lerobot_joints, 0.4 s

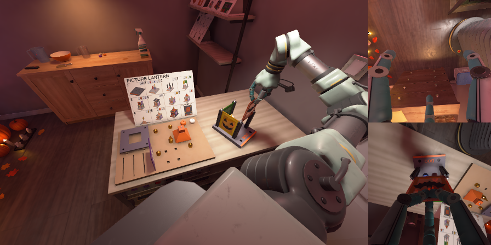R joints 114 104 -94 97 -144 135 65, 259 -646 265, 7 -1 -100, 55 84 3, 1, tips 0 -8 147, 7 2 145, -10 4 147. L joints 49 96 -37 116 -124 124 -110, 308 502 277, 0 0 -100, 0 -100 0, 142, tips 0 82 147, 71 -41 147, -71 -41 147. Torso joints 410. Base. Head -40 46. Camera 84 -53 646, 53 -45 -72, -65 -76 0
{"right_j1.pos": 114.0, "right_j2.pos": 104.2, "right_j3.pos": -93.7, "right_j4.pos": 96.8, "right_j5.pos": -143.8, "right_j6.pos": 134.8, "right_j7.pos": 65.2, "right_grip.pos": 1, "right_thumb_x.pos": 0.0, "right_thumb_y.pos": -7.8, "right_thumb_z.pos": 146.8, "right_index_x.pos": 6.8, "right_index_y.pos": 1.7, "right_index_z.pos": 145.3, "right_middle_x.pos": -9.6, "right_middle_y.pos": 4.5, "right_middle_z.pos": 146.6, "left_j1.pos": 48.8, "left_j2.pos": 95.5, "left_j3.pos": -36.6, "left_j4.pos": 116.0, "left_j5.pos": -124.1, "left_j6.pos": 123.6, "left_j7.pos": -110.0, "left_grip.pos": 100, "left_thumb_x.pos": 0.0, "left_thumb_y.pos": 82.0, "left_thumb_z.pos": 146.6, "left_index_x.pos": 71.1, "left_index_y.pos": -41.0, "left_index_z.pos": 146.5, "left_middle_x.pos": -71.1, "left_middle_y.pos": -41.0, "left_middle_z.pos": 146.5, "t1.pos": 409.7, "forward.pos": 0.0, "left.pos": 0.0, "turn_left.pos": 0.0, "pan.pos": -40.2, "tilt.pos": 45.8}

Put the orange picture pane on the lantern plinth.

{"right_j1.pos": 117.5, "right_j2.pos": 106.6, "right_j3.pos": -104.5, "right_j4.pos": 98.1, "right_j5.pos": -138.4, "right_j6.pos": 122.7, "right_j7.pos": 72.5, "right_grip.pos": 0, "right_thumb_x.pos": 2.0, "right_thumb_y.pos": 1.2, "right_thumb_z.pos": 142.1, "right_index_x.pos": -5.3, "right_index_y.pos": -3.2, "right_index_z.pos": 138.3, "right_middle_x.pos": 5.3, "right_middle_y.pos": -6.4, "right_middle_z.pos": 135.8, "left_j1.pos": 48.8, "left_j2.pos": 95.5, "left_j3.pos": -36.6, "left_j4.pos": 116.0, "left_j5.pos": -124.1, "left_j6.pos": 123.6, "left_j7.pos": -110.0, "left_grip.pos": 100, "left_thumb_x.pos": 0.0, "left_thumb_y.pos": 82.0, "left_thumb_z.pos": 146.6, "left_index_x.pos": 71.1, "left_index_y.pos": -41.1, "left_index_z.pos": 146.5, "left_middle_x.pos": -71.1, "left_middle_y.pos": -41.0, "left_middle_z.pos": 146.5, "t1.pos": 409.7, "forward.pos": 0.0, "left.pos": 0.1, "turn_left.pos": 0.0, "pan.pos": -40.1, "tilt.pos": 45.8}
